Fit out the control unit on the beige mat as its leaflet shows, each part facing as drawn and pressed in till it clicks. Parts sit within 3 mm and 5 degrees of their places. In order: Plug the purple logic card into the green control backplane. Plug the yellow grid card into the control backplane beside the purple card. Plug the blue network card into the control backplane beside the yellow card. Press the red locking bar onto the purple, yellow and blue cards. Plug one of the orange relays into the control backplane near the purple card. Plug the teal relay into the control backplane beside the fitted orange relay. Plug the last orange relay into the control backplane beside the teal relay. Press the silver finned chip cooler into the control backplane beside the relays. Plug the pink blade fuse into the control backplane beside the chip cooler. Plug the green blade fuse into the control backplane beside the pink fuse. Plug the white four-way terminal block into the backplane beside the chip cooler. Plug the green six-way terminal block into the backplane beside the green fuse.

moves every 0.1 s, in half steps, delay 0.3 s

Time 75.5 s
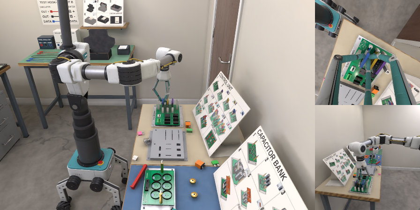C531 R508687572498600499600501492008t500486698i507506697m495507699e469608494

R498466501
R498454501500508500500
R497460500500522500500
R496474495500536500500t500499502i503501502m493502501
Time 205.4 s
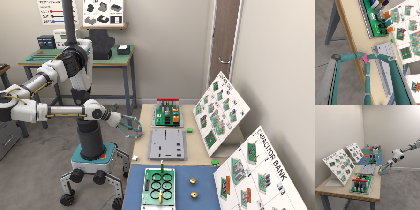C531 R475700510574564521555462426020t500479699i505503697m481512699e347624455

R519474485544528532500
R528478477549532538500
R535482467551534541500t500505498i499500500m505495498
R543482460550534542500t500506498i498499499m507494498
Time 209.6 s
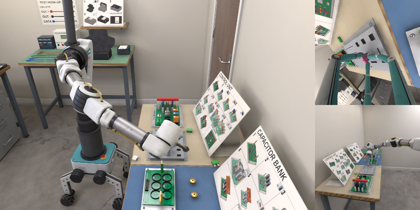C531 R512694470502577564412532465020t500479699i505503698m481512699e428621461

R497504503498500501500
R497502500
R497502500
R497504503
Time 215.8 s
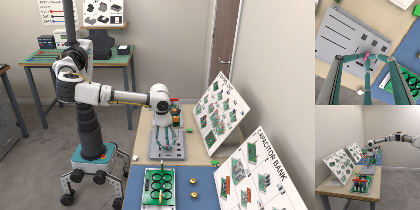C531 R511696472513599500496501400008t500485700i506504700m492505700e416605456

Rt500516494i483489491m516491492
Rt500519493i479486489m520488490
hold
Rt500517494
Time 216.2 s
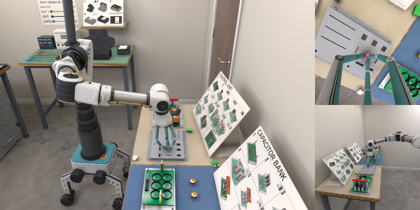C531 R511696472513599500496501400004t500486700i504504700m495504699e416605456

hold
hold
R497472503
R498448510
R498436542497500500500
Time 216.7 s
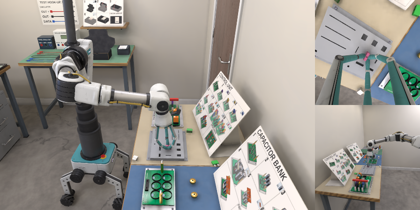C531 R511696472513599500496501400003t500487699i503504699m495504699e416605456

R497444579494502499500
R499460614493502501500e539468523
R499474632493502501500e548466528
R499484642e559470535
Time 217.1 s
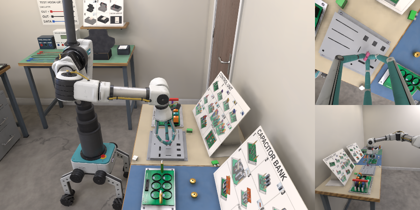C531 R511689476513599500496500400003t500487699i503504699m495504699e416604456

R499492645496500501500e561472538
R499496645497500500500
R498500643497500500500
R499506642497502500500
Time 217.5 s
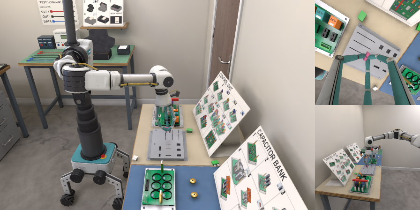C531 R512685497513599495495496400003t500487699i503504699m495504699e423598460

R498510638497502500500e578484565
R499518619494502499500
R497522592
R497518557i481485490
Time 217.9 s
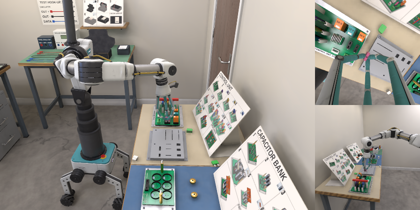C531 R512685521513599493494494400003t500487699i503504699m495504699e436594469

hold
hold
hold
hold
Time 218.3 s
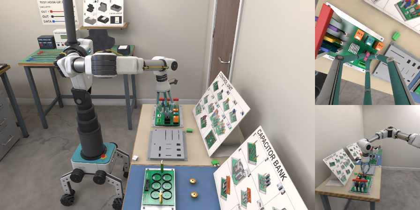C531 R512689536513599490494491401003t500487699i503503699m495504699e446592478

hold
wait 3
R498502501500496500500t500521492i476482486m524486488
R498506501502494499500t500522491i475481485m525485487
R497510500
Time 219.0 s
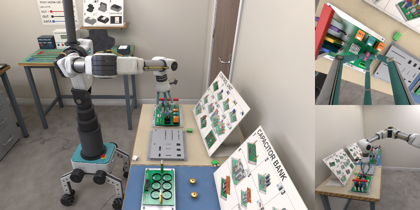C531 R512689536513599491494492401003t500487699i503503699m495504699e447592479

R498510501
R498508501
R498508501
R498506501
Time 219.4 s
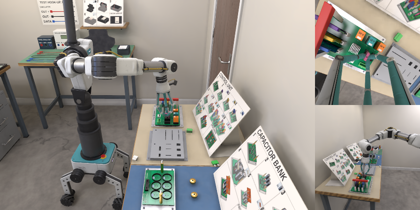C531 R512691536513599492496493400003t500487699i503503699m496504698e446593478

hold
hold
R498508501t500525490i470478481m530482483
R497514503t500536483i458472470m541475472
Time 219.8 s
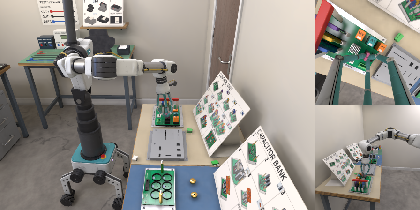C531 R512692536514599492496493400002t500487699i503503699m496504698e447593478

R498520501t500537482i457471468m543474470
R498524501i456470468
R498524501i457470468
R498528501i456472469
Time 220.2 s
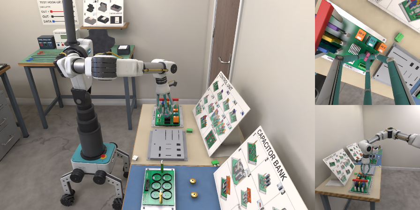C531 R512692536514599492496493400002t500488698i503504699m496504698e447594478

R500532500t500537483
R500536500t500536483
hold
hold
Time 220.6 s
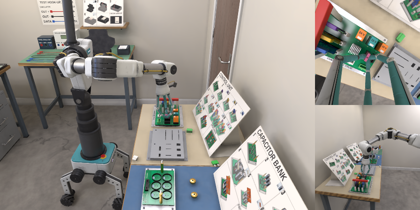C531 R512695537514599492496493400002t500490697i503505699m496505698e447595478

R500528497
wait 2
R499518498t500528488i463475476m535477478
R499508498t500519493i475483486m524484488
R499502498t500507498i491494496m509494497
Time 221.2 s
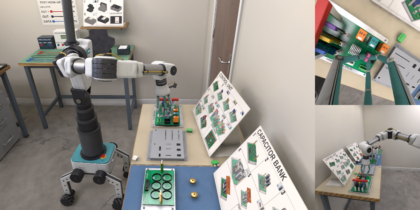C531 R512695537514599492496493400002t500490697i502505699m496505698e448596478

R499498498t500500499i500500501m501500500
R499498498t500499500i501500500m499500500
Ri501500499m499501499
Rt500499500i501501499m499501499
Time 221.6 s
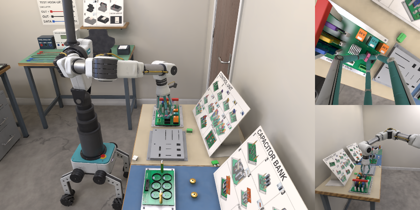C531 R512695536513599492496493400005t500488697i504506700m495506699e447595478

Rt500499500i502501500m498501500
Rt500499499i501501500m499501500
hold
R498484501
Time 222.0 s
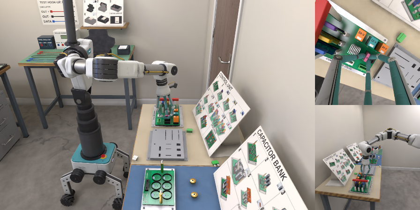C531 R513695536513599492496493400010t500485698i506507699m493507698e447595478

R498458501e492480499
R506436488499496496500
R517426461497488490500t500501500
R535434428497484487500t500493502i498495500m500497501
R549450401496484485500t500493503
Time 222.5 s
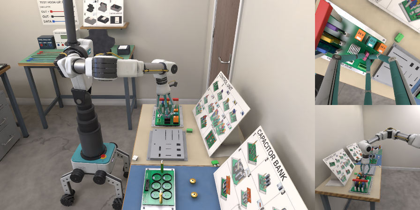C531 R513689536514599492497492400011t500485697i506507699m493508698e446592478

R558468387496486488500i497496500m501497501
R564480382496486488500i497498500m503497500e461516465
R565488380497488490500t500499500m504497500e469520471
R564494379497488490500m504498500e476522476
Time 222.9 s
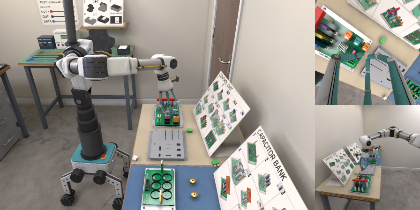C531 R519681523521597492504491401012t500478699i505503699m492505699e440591472

R564502379495490491500t500503499i497499499m503499499e486526483
R566504378495490491500t500510497i489494495m510495495
R567508379495490491500t500504500i498500499m504498499
R565512380496490488500t500502501i499501500
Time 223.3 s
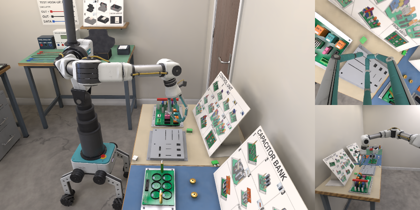C531 R533679499528596492512488401009t500478699i504501700m494503700e433595466

R567518382496490488500t500501502
R567522382494490489500t500504501
R566528385493488488500t500505500i497501500
R566538390493486488500t500506500
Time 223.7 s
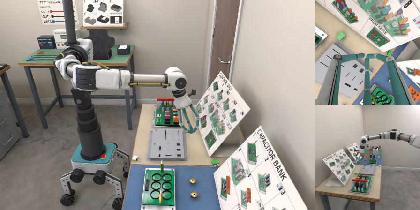C531 R543681481533594492516486402005t500484699i505500700m495502700e433599466

R560548405493486485500t500506500
R547554428493486485500t500505500
R533546458493490488500t500506499
R515526480t500505498i492497497m507496497
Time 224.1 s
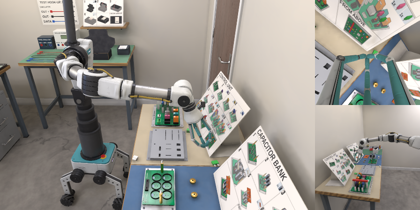C531 R555686461539592492522482404001t500490700i505501700m495502700e437606467

R505508496496498495500t500505498i492496496m508496497
hold
Ri492496497
hold
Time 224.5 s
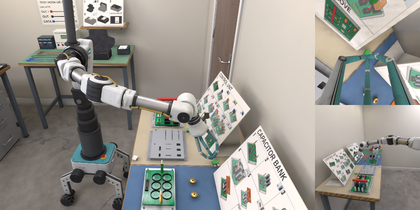C531 R561694453544589491527478406000t500493700i505502701m495503700e440614469

R497496503
hold
Rm507496497
Ri493496497
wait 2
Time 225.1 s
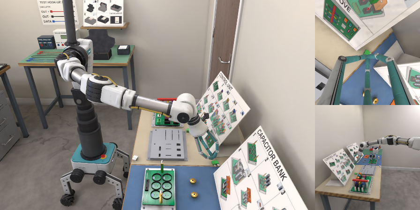C531 R561694453545589491527477406000t500493700i505502700m495503700e440614469

R505502503
R513508503
R518514503m506496497
R517518502
R513518500500500500500
R507520502
R504516502
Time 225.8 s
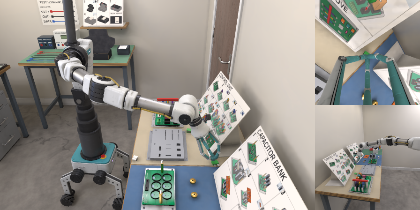C531 R564696453545589491527477406000t500493700i505502700m495502700e442615470

R497510503
R483504504
R467504506t500511495i485491492m515491493
R454504506t500518492i475486486m524485487e468488470
